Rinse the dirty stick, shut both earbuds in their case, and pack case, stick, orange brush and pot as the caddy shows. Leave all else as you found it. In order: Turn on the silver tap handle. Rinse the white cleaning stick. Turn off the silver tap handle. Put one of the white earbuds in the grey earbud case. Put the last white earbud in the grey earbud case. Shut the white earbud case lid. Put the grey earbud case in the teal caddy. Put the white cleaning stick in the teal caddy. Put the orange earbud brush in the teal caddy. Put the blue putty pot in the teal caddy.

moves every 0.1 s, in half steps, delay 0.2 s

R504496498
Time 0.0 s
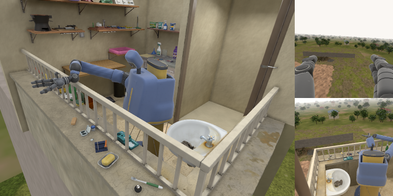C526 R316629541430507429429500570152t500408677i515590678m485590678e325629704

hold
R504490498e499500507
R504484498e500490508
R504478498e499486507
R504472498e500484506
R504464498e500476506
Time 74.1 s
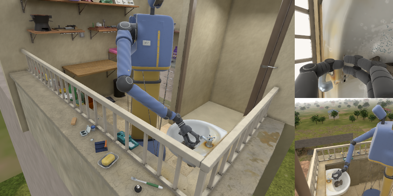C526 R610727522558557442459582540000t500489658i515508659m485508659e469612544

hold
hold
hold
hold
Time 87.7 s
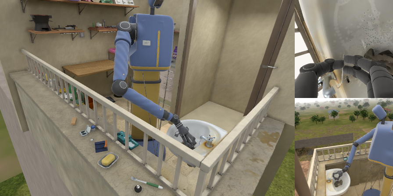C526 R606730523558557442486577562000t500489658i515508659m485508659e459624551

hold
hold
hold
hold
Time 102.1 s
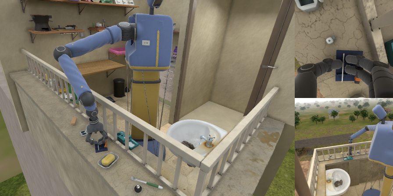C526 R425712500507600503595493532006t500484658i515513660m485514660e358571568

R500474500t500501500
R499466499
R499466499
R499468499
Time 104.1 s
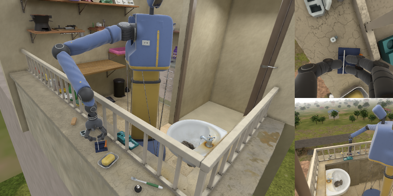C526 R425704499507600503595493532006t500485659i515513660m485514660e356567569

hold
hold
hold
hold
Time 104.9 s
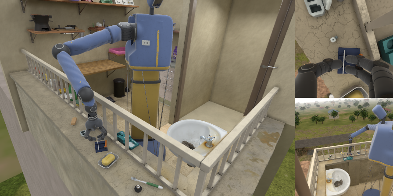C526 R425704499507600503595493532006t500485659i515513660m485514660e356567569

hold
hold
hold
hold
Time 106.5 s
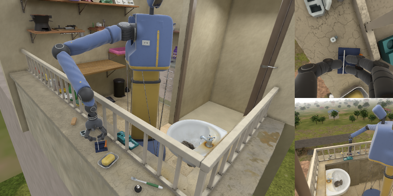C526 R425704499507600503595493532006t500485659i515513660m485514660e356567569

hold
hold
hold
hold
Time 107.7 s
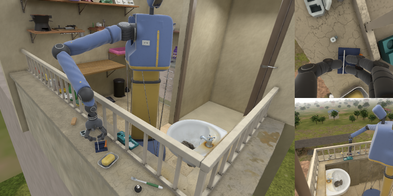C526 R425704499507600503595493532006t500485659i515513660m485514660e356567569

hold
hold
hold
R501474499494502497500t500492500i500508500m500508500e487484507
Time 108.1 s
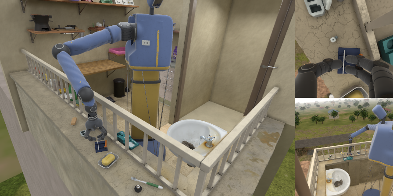C526 R425704499507600503595493532006t500485659i515513660m485514660e356567569

R500446494490504493500t500484500i500516500m500516500e470476526
R497420492487508490500e457466540
R497404486483510489500
R502394480480510486500
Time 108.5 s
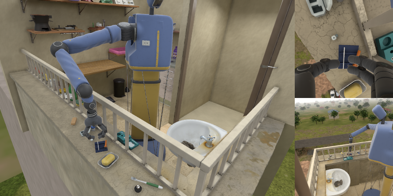C526 R424694497511599496595491529031t500472659i515526660m485526660e350562574

R509392478481510485500
R518392475483508486500
R523396475484508485500
R530400474484508485500e478476529
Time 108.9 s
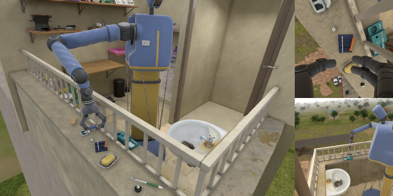C526 R426671491519596481596486524038t500469659i515529660m485530660e340555584

R539400473484508485500e484472520
R550406476485508486500
R560410477485506486500
R570418481488506486500
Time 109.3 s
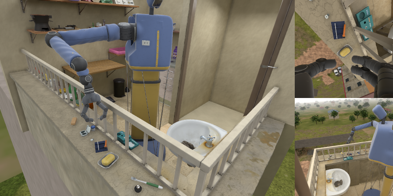C526 R434650485527591468596478520038t500469659i515529660m485530660e337549589

R579424486488506486500
R588436494490506488500
R592444501493506487500e516496474
R599454511494506489500
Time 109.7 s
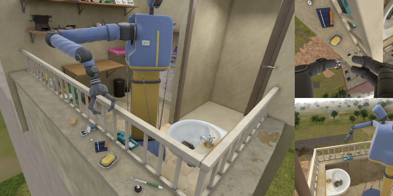C526 R450634481534585459594471517038t500469659i515529660m485530660e339548585

R602462517495506490500
R605472522498504490500
R606480528498504490500
R606486534500506492500e538512454
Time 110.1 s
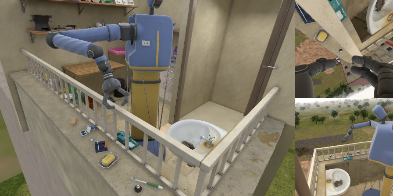C526 R472626484538581456592464514038t500469659i515529660m485530660e346549576

R606492536500504492500e547506450
R606496536503504491500
R606498539503504491500
R605502541504504493500
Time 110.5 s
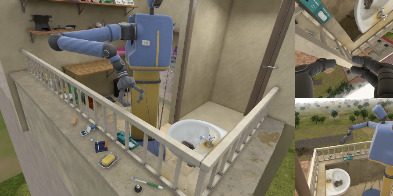C526 R498625491542579454590457510038t500469659i515529660m485530660e357551564

R605506541504504493500e565516446
R603510542505504494500
R603510542507502493500
R602514541507502493500
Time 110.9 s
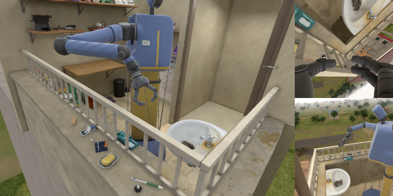C526 R517626499544578455588453506038t500469659i515529660m485530660e372554551

R602516541508504494500e581522452
R603518539508504494500e584524455
R602518538510502493500e581526464
R602524538511502494500e580530465
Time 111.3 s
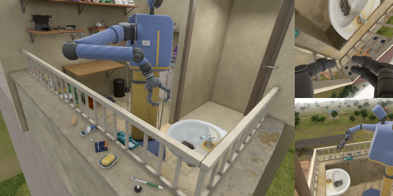C526 R539630507547578459586449501038t500469659i515529660m485530660e391559540

R600524537511504494500e582530468
R603528534513504493500e584536475
R603530531515502492500e581538481
R598532527515500492500e576538486
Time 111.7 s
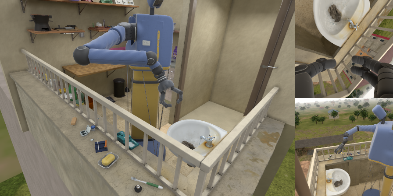C526 R562637514550579465583445493038t500469659i515529660m485530660e411565532

R600536522517500494500
R598540518517500494500
R599544514520500494500
R598548510522500494500e574546501
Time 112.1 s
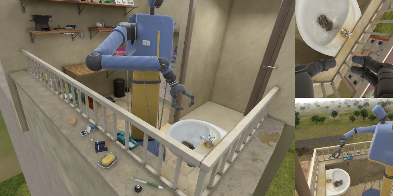C526 R583645519553581475581443486038t500469659i515529660m485530660e429574529

R593548503522500494500e574540503
R592556501524500495500e575544508
R590560497527498495500e578546510
R586566496528498496500
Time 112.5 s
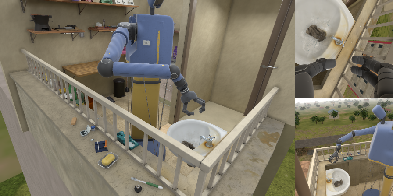C526 R604656520556582489579443476038t500469659i515529660m485530660e447583529

R582568495530498498500
R579576498531498499500
R574578501533498500500
R565582506534498502500
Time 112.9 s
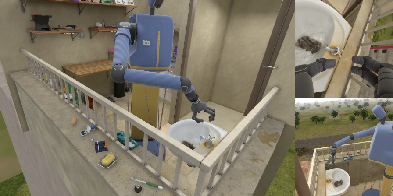C526 R622672519557582510579449464038t500469659i515529660m485530660e467592533

R558580508531498505500e616518532
R546570510526498505500e606510531
R530550509519498504500e583504526
R513528507
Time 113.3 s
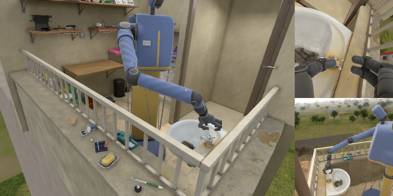C526 R635689521555578530580461455038t500469659i515529660m485530660e491597539

R504504504501500501500
hold
R499496501
hold
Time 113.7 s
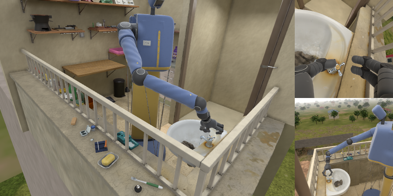C526 R637693522554577534581464454038t500469659i515529660m485530660e496597541

hold
hold
hold
R500498503
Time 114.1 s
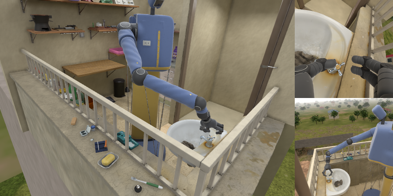C526 R637693522554577534581464454038t500469659i515529660m485530660e496597541

R499498504
hold
hold
hold
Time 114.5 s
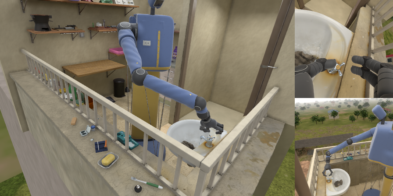C526 R636693522554577534581464454038t500469659i515529660m485530660e496597541

hold
hold
R500498503
hold
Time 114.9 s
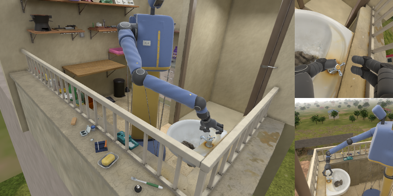C526 R636693522554577534581464454038t500469659i515529660m485530660e496597541

hold
hold
hold
hold
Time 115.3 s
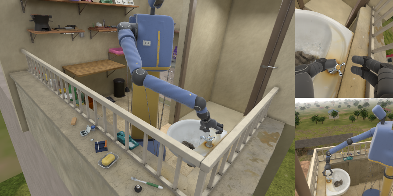C526 R636693522554577534581464454038t500469659i515529660m485530660e496597541

hold
hold
hold
hold
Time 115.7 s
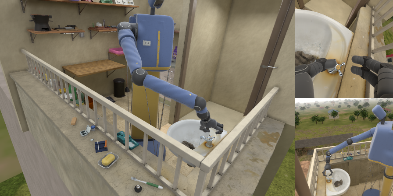C526 R636693522554577534581464454038t500469659i515529660m485530660e496597541

hold
hold
hold
hold
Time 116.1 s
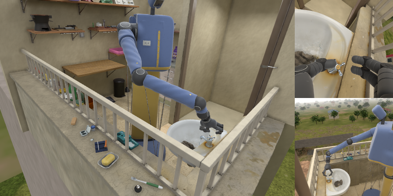C526 R636693522554577534581464454038t500469659i515529660m485530660e496597541

hold
hold
hold
hold
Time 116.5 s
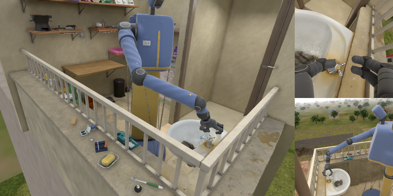C526 R636693522554577534581464454038t500469659i515529660m485530660e496597541

hold
hold
hold
hold
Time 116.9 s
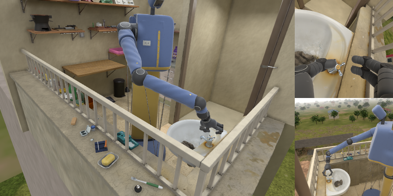C526 R636693522554577534581464454038t500469659i515529660m485530660e496597541

hold
hold
hold
hold
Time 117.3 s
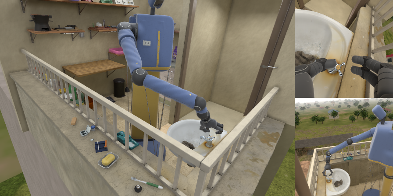C526 R636693522554577534581464454038t500469659i515529660m485530660e496597541

hold
hold
hold
hold
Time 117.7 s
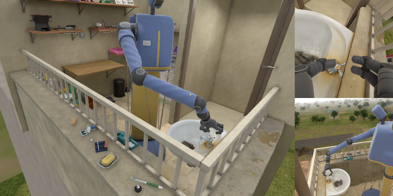C526 R636693522554577534581464454038t500469659i515529660m485530660e496597541

hold
hold
hold
hold
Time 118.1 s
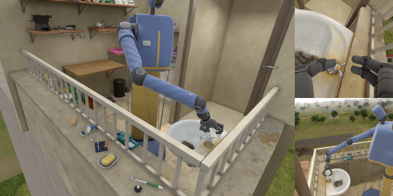C526 R636693522554577534581464454038t500469659i515529660m485530660e496597541

hold
hold
hold
hold
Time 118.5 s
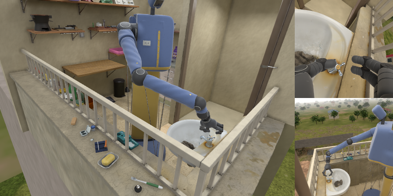C526 R636693522554577534581464454038t500469659i515529660m485530660e496597541

hold
hold
hold
hold
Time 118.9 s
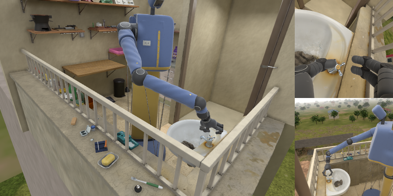C526 R636693522554577534581464454038t500469659i515529660m485530660e496597541

hold
hold
hold
hold
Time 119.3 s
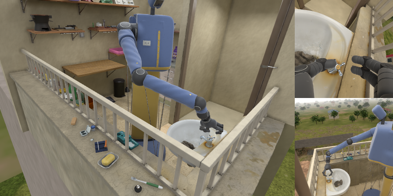C526 R636693522554577534581464454038t500469659i515529660m485530660e496597541

R500510503500498500500
R499522501500496500500
R500534503500494500500
R500538503500494500500
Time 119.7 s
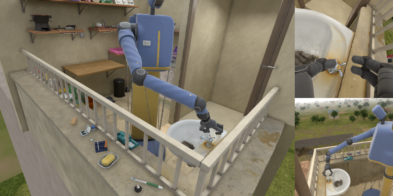C526 R636695522553577535582464455038t500469659i515529660m485530660e498598542

R500538503500496500500
R499532501t500507500i500496500m500496500
R500520503t500508500i500488500m500488500
R500510503
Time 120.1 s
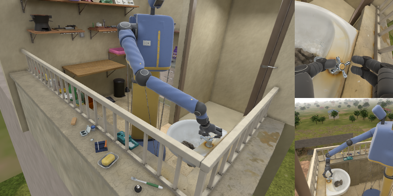C526 R636704522552577537583464458036t500470659i515529660m485529660e503600545

R500504503t500498500i500495500m500495500
Rt500497499
Rt500502498i500498498m500497498
Rt500508496i500494497m500494497
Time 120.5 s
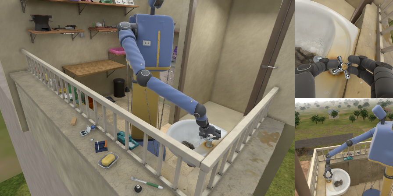C526 R636706522552577537583464458024t500473659i515520660m485520660e504600545

Rt500512495i500491496m500490496
Rt500511496i500491497m500490496
Rm500491496
Rt500510495i500496499m500489496
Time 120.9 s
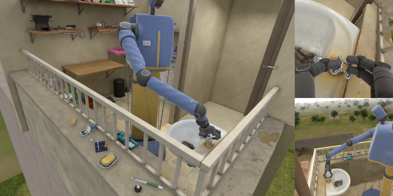C526 R636706522552577537583464458015t500478657i515512657m485518659e504600545

R500494503500500500500t500509496i500498500m500490497
Rt500507497i500500502m500491498
R502496504500502500500t500505498i500503502m500493498
R502496504500508500500t500503498i500504502m500495498
